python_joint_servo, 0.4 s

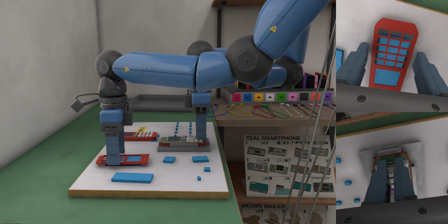R joints -30 1 108 0 -109 29, 386 -35 58, 0 0 -100, -3 100 0, 12. L joints -13 30 64 0 -94 -162, 600 99 42, 0 0 -100, 9 -100 0, 67. Torso joints 731. Base. Camera 385 833 322, 11 -97 -22, -99 -10 -3
right.servo_j([-0.531, 0.017, 1.885, 0.003, -1.903, 0.505])
right.gripper.move(0.012)
left.servo_j([-0.221, 0.520, 1.125, -0.001, -1.642, -2.834])
left.gripper.move(0.067)
torso.move(0.731)
base.move(0.000, 0.000, 0.000)

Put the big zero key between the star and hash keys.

right.servo_j([-0.530, 0.016, 1.882, 0.004, -1.900, 0.504])
right.gripper.move(0.027)
left.servo_j([-0.221, 0.522, 1.112, -0.001, -1.630, -2.834])
left.gripper.move(0.050)
